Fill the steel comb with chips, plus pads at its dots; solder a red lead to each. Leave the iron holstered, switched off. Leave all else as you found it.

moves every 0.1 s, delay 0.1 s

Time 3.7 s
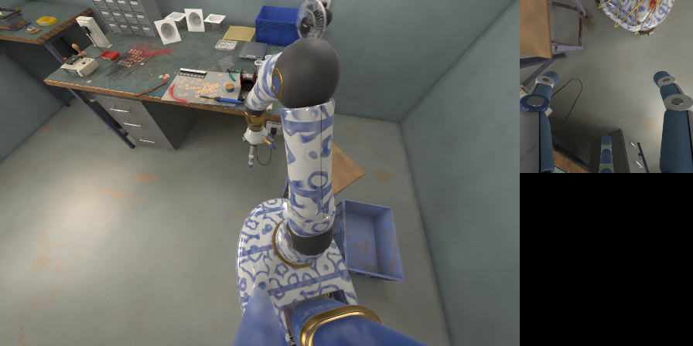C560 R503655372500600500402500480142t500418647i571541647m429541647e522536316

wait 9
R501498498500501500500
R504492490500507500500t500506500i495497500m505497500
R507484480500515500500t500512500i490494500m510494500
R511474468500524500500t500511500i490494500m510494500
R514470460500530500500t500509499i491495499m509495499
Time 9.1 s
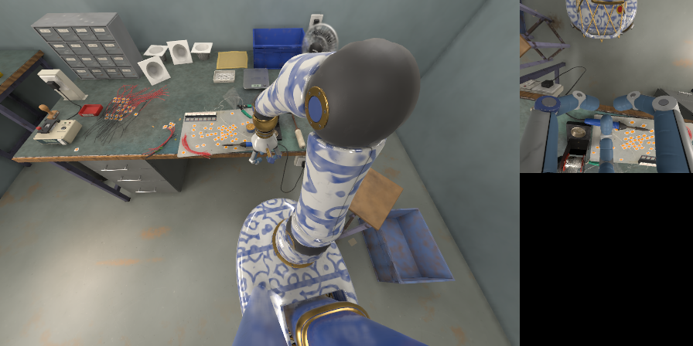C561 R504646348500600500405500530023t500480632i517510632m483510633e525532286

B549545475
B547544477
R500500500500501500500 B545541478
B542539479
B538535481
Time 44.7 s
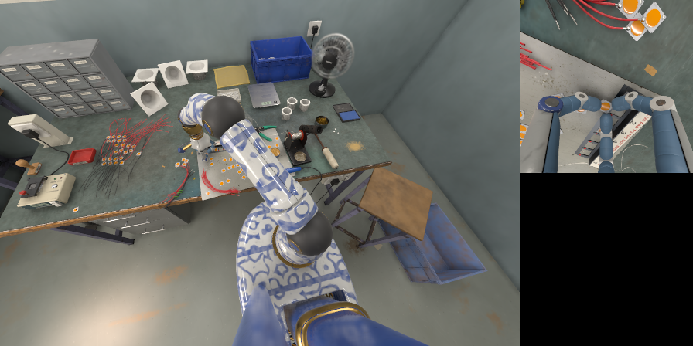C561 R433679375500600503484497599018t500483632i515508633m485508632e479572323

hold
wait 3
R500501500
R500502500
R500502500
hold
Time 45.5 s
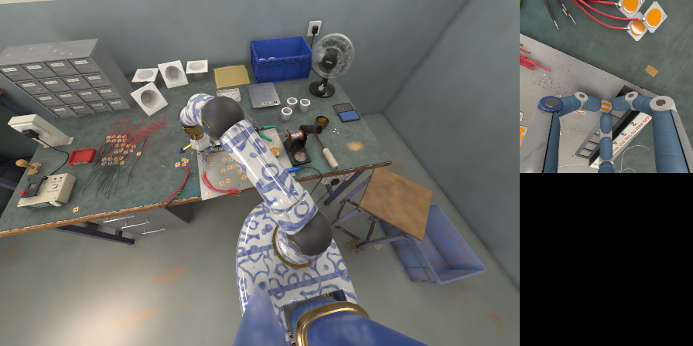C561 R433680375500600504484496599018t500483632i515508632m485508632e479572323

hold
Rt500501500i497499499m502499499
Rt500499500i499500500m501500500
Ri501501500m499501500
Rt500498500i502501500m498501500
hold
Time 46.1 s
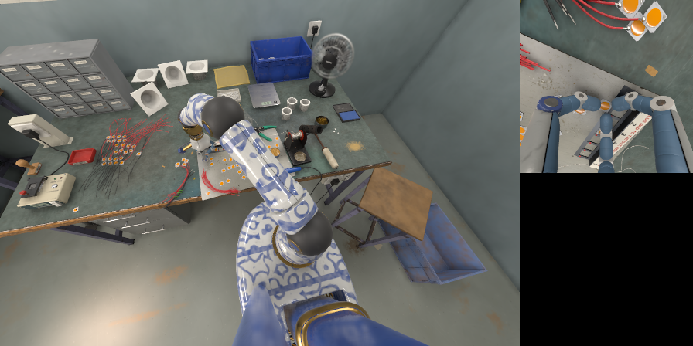C561 R433680375500600504483496599019t500483632i515508632m485508632e479572323

hold
R501498499
R501494499i502501501m498501501
R500493499m499501501
hold
R500499500i499500500
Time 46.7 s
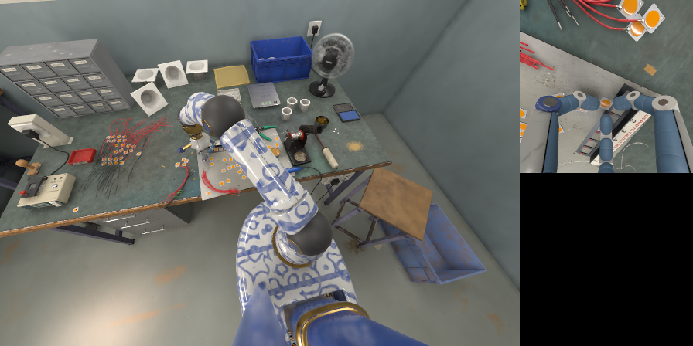C561 R433678375500600504483496599023t500481633i517510633m483510633e479571322

Ri499500500
hold
R500499499t500494500i505503500m496502500
R500497498t500489500i510505500m491505500
R500495500501500501500t500486503i514508504m487508504
R500494503504500501500t500486509i515509511m485509511
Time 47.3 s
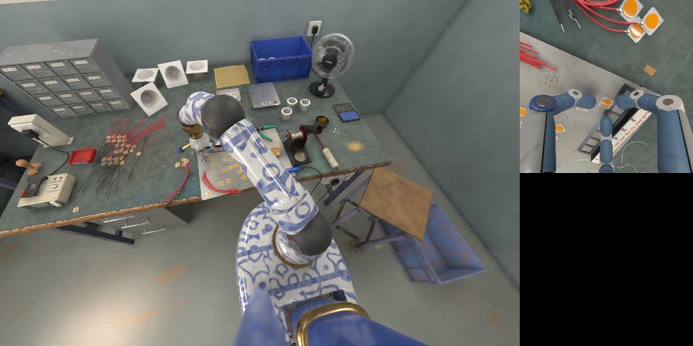C561 R433677375500600504483496599037t500473633i523513633m477513633e479570322

R500494505506500501500t500483513i513507511m487507511
R499494505507500501500i511506509m489506509
R499495506507500502500
R499495506507499501500
R499495506507500501500
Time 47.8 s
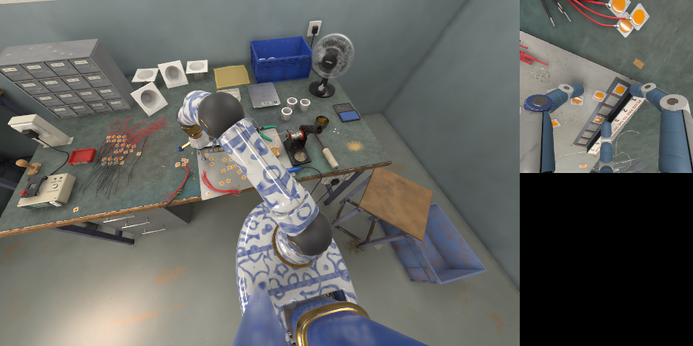C561 R433674377497599514484485598076t500454647i541523646m460522647e479566319

R498495506508500501500
R499495506508500501500t500499500m500503500
R499495506507500501500
R500497505506500501500
R500502502
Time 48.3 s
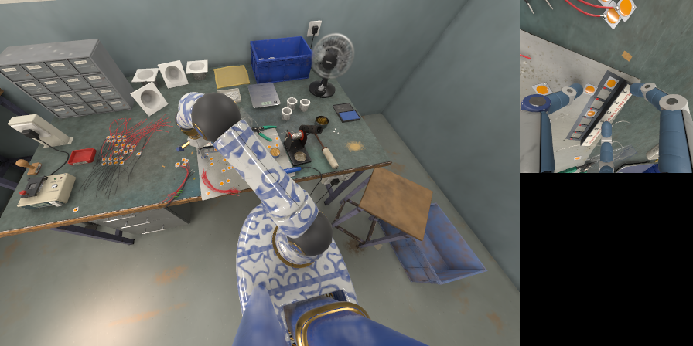C561 R432672381496596527484473595078t500453647i541523647m460524647e478564314

R500504500
hold
hold
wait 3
R499500503500501500500
R499499507500502500500
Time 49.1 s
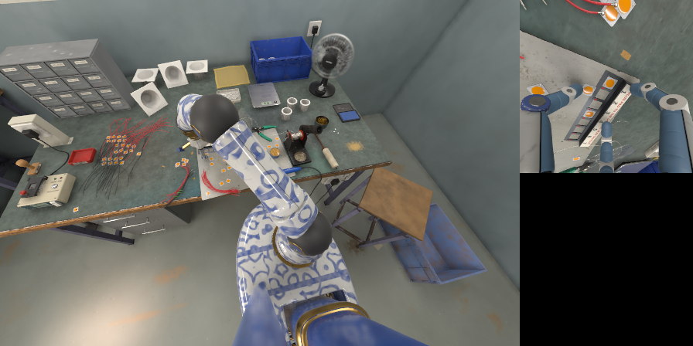C561 R432673381495596529484471594078t500453646i541523647m460524647e477564314

R499499509
R498500509
R498500508
R498499508
R499500507
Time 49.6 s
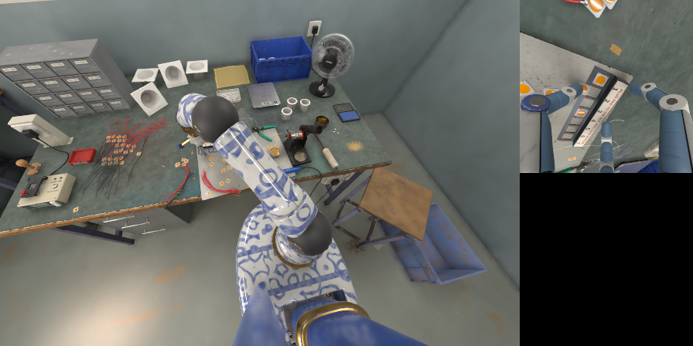C561 R431673386496596528486471595078t500453647i541523647m460524647e477566316

R499500507
R499500507
R499499507
R500499505
R500499504
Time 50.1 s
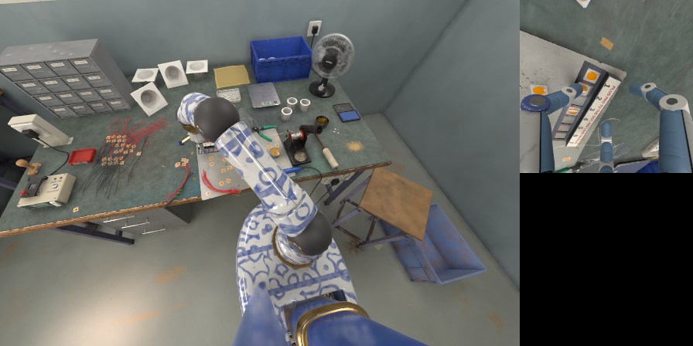C561 R431672389496596528486471595078t500453647i541523647m460524647e476569318

R499500503
R499500503
hold
R501498500
R501496497
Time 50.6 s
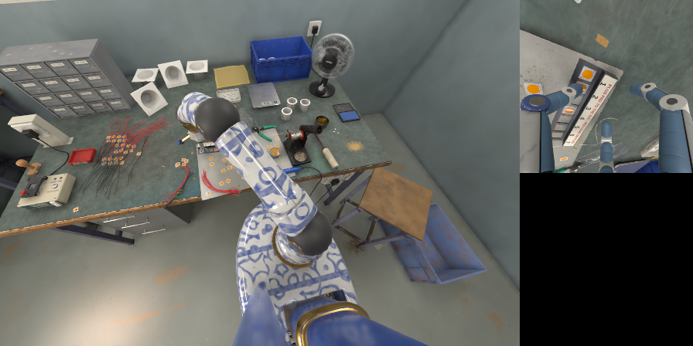C561 R430672391496596528486471595078t500453647i541523647m460524647e477570319

R501494495
R501496496
hold
R500499500
hold
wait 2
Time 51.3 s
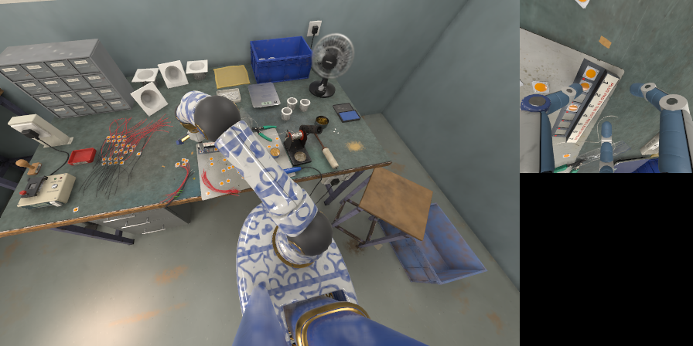C561 R431670389496596529486471595078t500453647i541523647m460524647e477567318

R502500495499490500500t500506497i495497497m505497496
R504500490498479500500t500510492i490495490m510494490
R507499485497469499500t500512489i489494489m510494488
R508499481497461498500t500512490i490494490m510494490
R509500479497457498500t500509493i491495494m509494494
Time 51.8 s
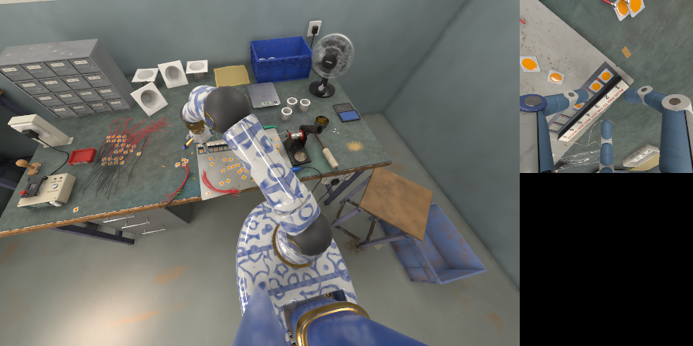C561 R432671385490596525461473588057t500463639i531518638m469518638e483564320

R510500480497456498500t500506497i491495497m509494498
R510500481497456497500i494497499m505497499
R511500481497456496500t500503500i495497500m505498500
R512501481498456496500t500505500i496498500m504498500
R513501481498456496500t500507500
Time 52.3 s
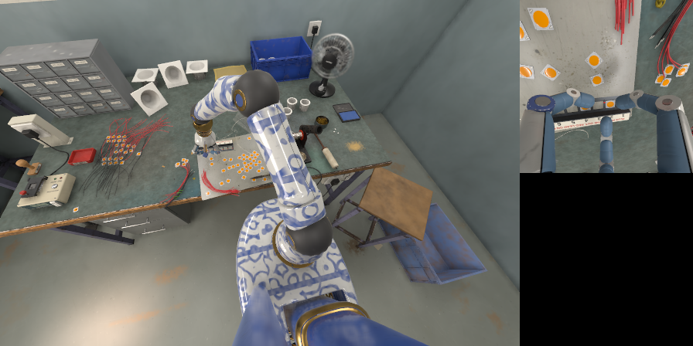C561 R437671375482598508409480536033t500473633i520512633m480512633e498560328

R513502480499457496500t500503498i498499498m502499498
R513503480500457496500t500501500i499499500m500499500
R514505480501456496500t500499500i499499500m501499500
R514505481502456496500t500502499i496498498m504498498
R513505480502456496500t500501500i499500500m501500500
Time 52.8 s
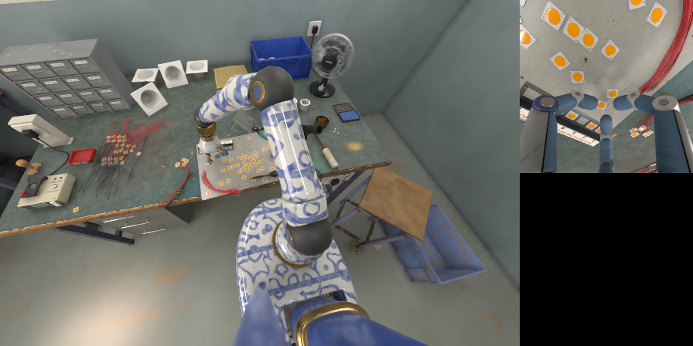C561 R445673363489599495412488453025t500478632i517510632m483509632e506561332

R512505480503456497500t500502501i501501501m499501501
R512506481503457497500t500501501
R512506482503457498500
R511506483504457498500
R509505484504458499500
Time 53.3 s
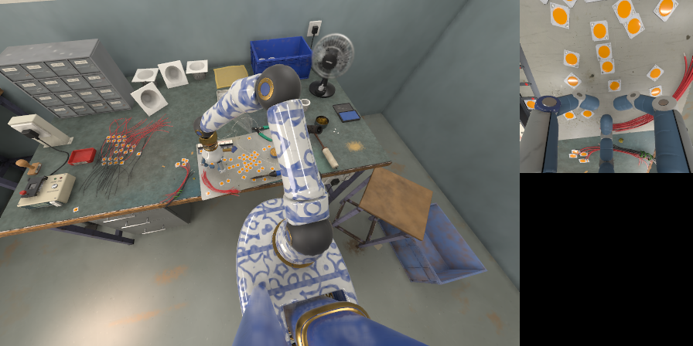C561 R451676353498600496471495404024t500480633i517510633m483510633e509561333

R506504487503464500500
R505503491502473500500
R503502495502485500500
hold
hold
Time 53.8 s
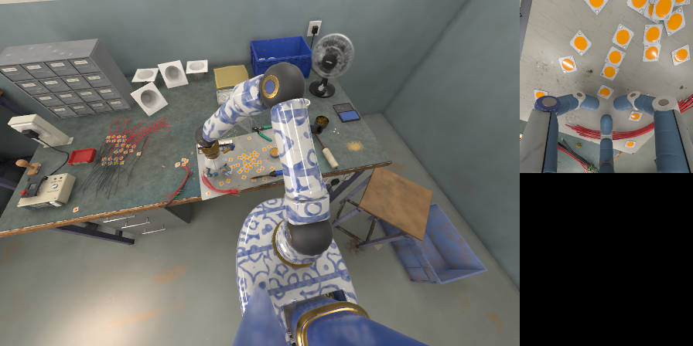C561 R454677348500600500519500402024t500480633i517510633m483510633e511560333

hold
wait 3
R505501504
R509503507
R509504507
R506504505
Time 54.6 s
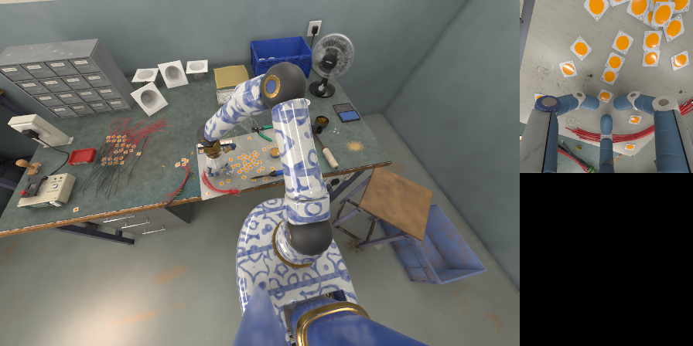C561 R455678350500600500519500402024t500480633i517510633m483510633e512560333

R503504503
R501505501
hold
hold
hold
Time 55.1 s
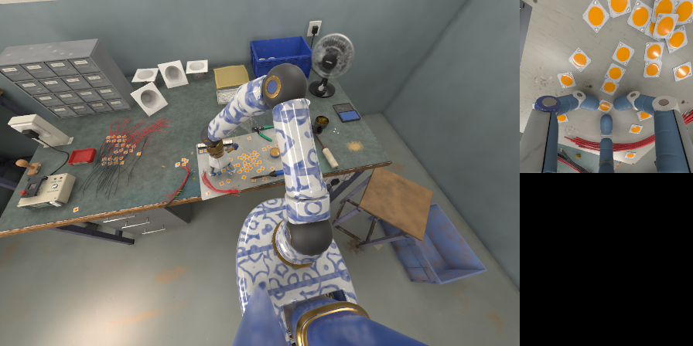C561 R457680351500600500519500402023t500480633i517510632m483510633e513561334

Rt500505500i496497500m504497500
hold
Rt500505500i496497500m504497500
Rt500500499i499500499m501499499
Rt500502498i496498497m504498497
Rt500503497i495497496m505497496
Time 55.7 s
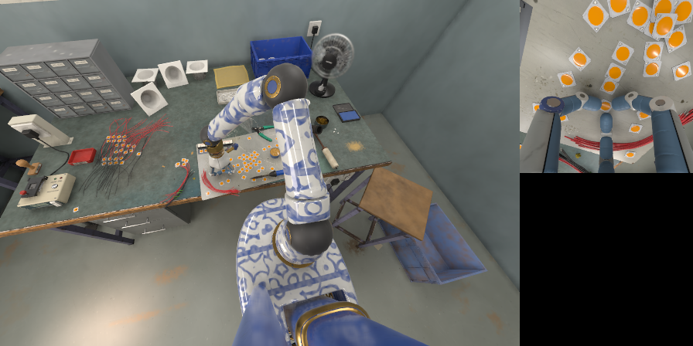C561 R457680351500600500519500402018t500484633i515508633m485508633e513561334

hold
hold
R500497500
R500494501499501500500
R500493502499509500500
R499494504500518500500
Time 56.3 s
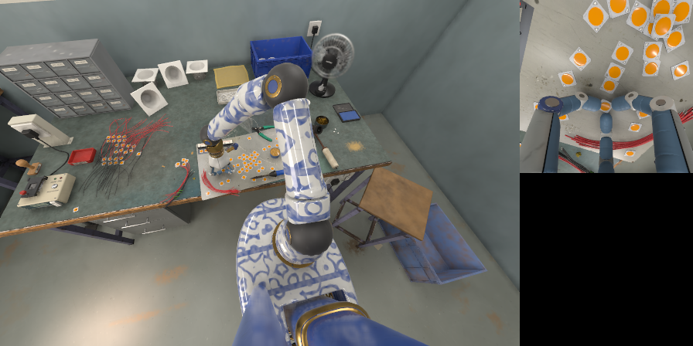C561 R457679351500600500518500402018t500483633i515508633m485508633e513560334

R498495507500528500500
R498495511500535500500
R498497513499539500500
R497498512499540500500
R497498512500540500500
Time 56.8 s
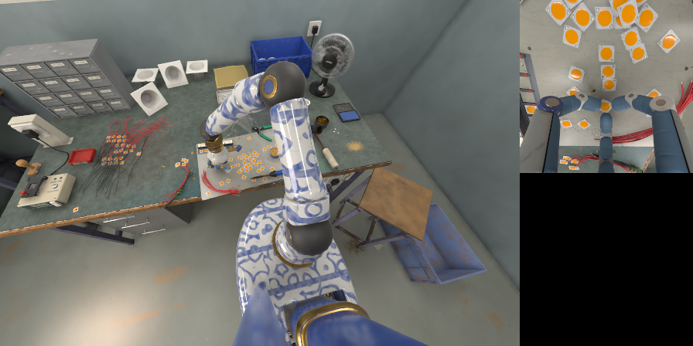C561 R456677354500600500475499403018t500483633i515508633m485508633e511559331

R497498513500539500500
R498499513500539500500
R498499513500540500500
R497499512500540501500
R497500512500539501500
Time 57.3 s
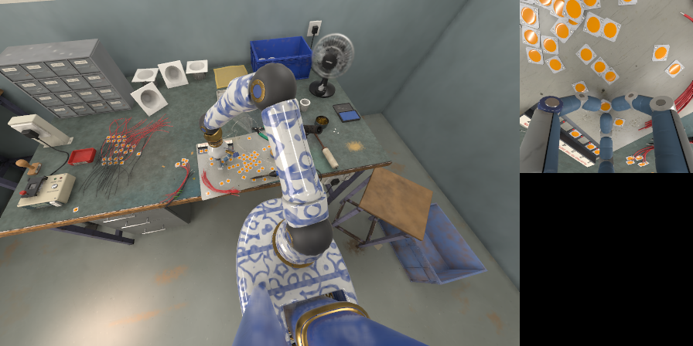C561 R455676361499600499417499444018t500483633i515508633m485508633e506558329

R498500513500539500500
R497500512500539500500
R497500512500540501500
R498501512500540501500
R498501512500539500500
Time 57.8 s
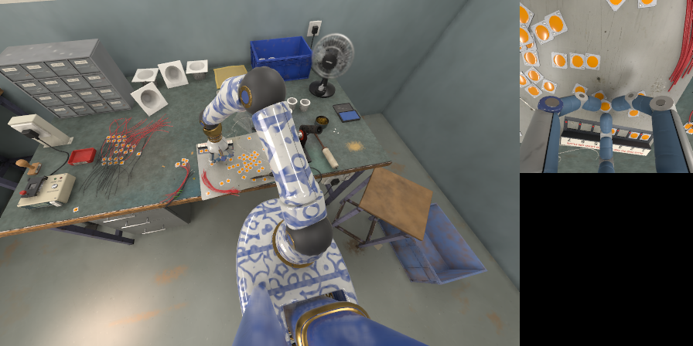C561 R453676368498600500402498519018t500483633i515508633m485508633e500559328

R497501513500539500500
R497502512501539500500
R498502512501540501500
R498503512501540501500
R498504511500538500500
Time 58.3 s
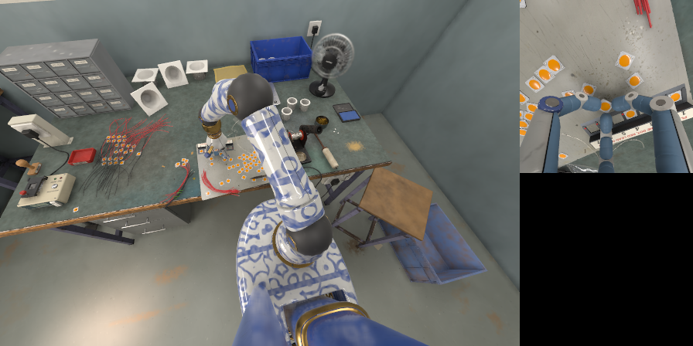C561 R452677375498600502438497578018t500483633i515508633m485508633e494562326

R498505509500532500500
R499505505501525500500
R500503502500514500500
R500501501500505500500
hold
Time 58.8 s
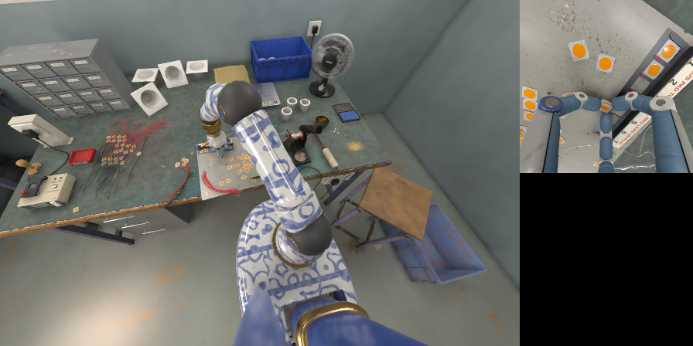C561 R451679378499600503483497599018t500483633i515508633m485508633e488565325

hold
hold
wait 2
R499501500
R499502500
R499502500
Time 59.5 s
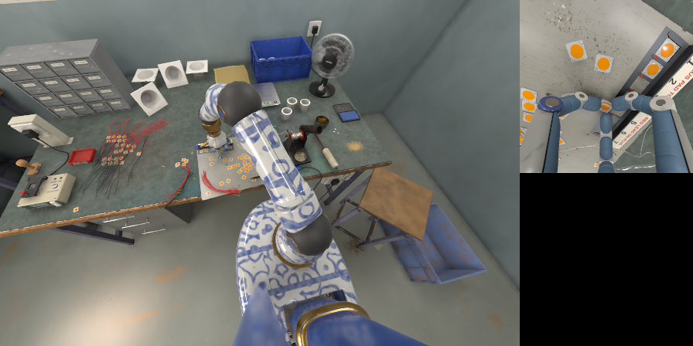C561 R451679379499600503485497599018t500483633i515508633m485508633e488565326

hold
hold
Rt500502499i497499499m503499499
Rt500501500i500500501m501500500
Rt500499500i501501500m499501500
Rt500498500i502501500m498501500
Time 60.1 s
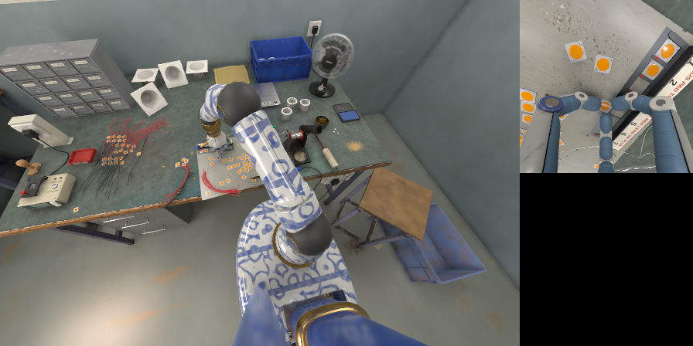C561 R451680379499600503485497599018t500483633i515508633m485508633e488565326

hold
hold
R500498500t500499500
R500494499i502501501m498501501
R500493499i501501500
Rm500501500
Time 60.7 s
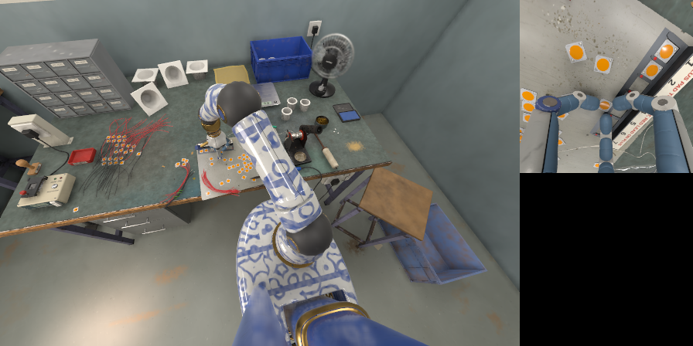C561 R451679379499600503485497599022t500481633i517509633m483509632e488565325

hold
hold
R501498499t500494500i505503500m495503500
R501496498t500489501i509505500m490505500
R500494500503499500500t500486503i513508505m486508505
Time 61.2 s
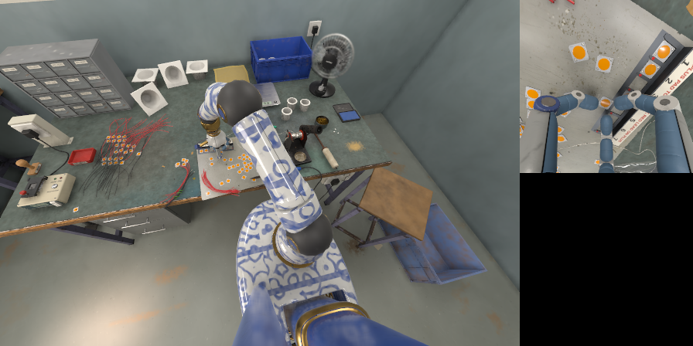C561 R451678378499600503485497599026t500479633i518510632m482510633e489564325

R499494503506499501500t500486508i515509511m485509511
R499494506507500501500t500484512i515509513m488507511
R500495506507500501500i511506509m490506509
R499495506507500501500m494503504
R499495505507500502500
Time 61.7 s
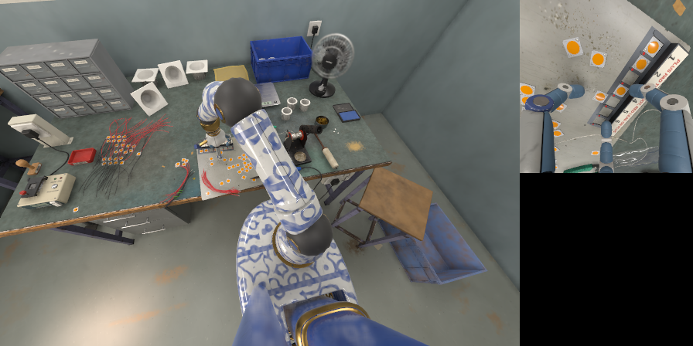C561 R451675380498599512484488598073t500456645i539523646m462522645e488561321

R499495506508500501500
R499494506508500501500t500498500
R499495506507500501500
R500496505507500501500
R500500504
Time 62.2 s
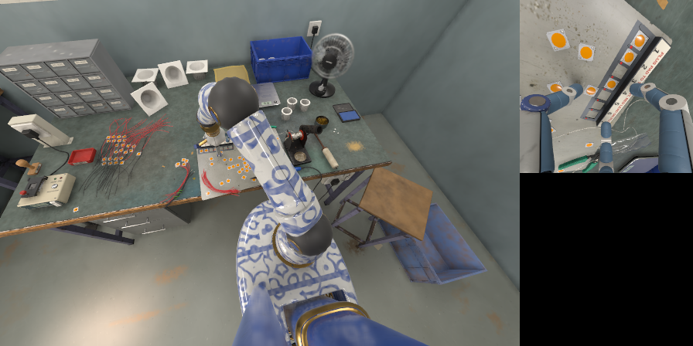C561 R450672384496596526485474595078t500453646i541523647m459523646e487558317

R499503501
hold
hold
hold
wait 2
R500500503
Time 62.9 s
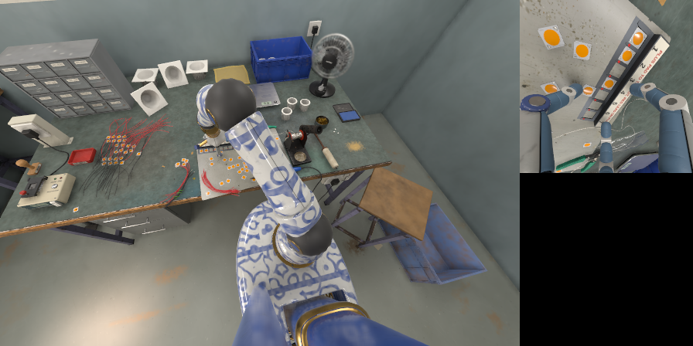C561 R450673385496596529485471594078t500453646i541523647m459523646e486558316

R500499507
R499499509
R499499509
R498500508
R499500507
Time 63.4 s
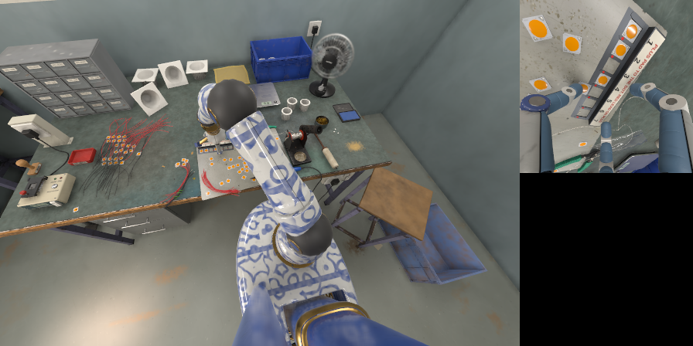C561 R450673388496596528485471595078t500453646i541523647m459523646e486559318

R499500507
R499499507
R499499507
R499499506
R499499505
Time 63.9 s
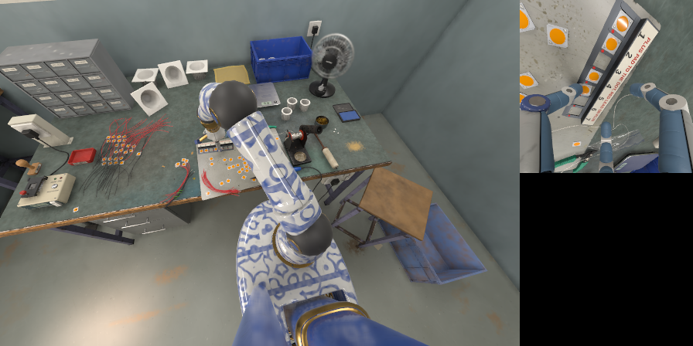C561 R449672392496596528485471595078t500453646i541523647m459523646e486561320

R499499504
R500500503
R500500503
hold
R500498500t500501500
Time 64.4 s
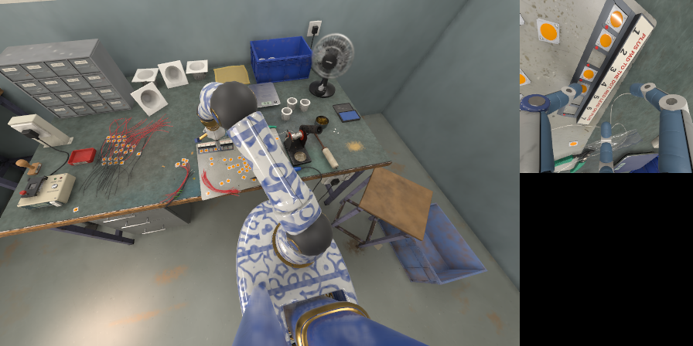C561 R449672394496596528485471595079t500452646i541523647m459523646e486562321

R501496497
R501494495t500502500
R501495496t500501500
hold
hold
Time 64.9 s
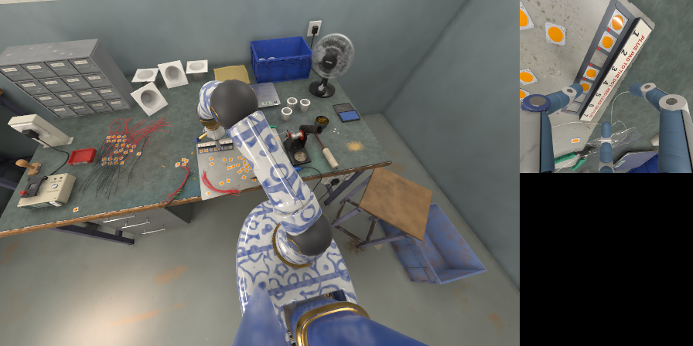C561 R449670392496596529485471594078t500453647i541523647m459523646e486561320

hold
R502500494499492500500t500506497i495497497m505498497
R504500488497483499500t500510492i490495490m510495490
R507499482494474498500t500512488i489494488m511494487
R509500479493468497500t500511490i490494490m510494490
R512501478493465496500t500509494i491495494m510494495e532495515
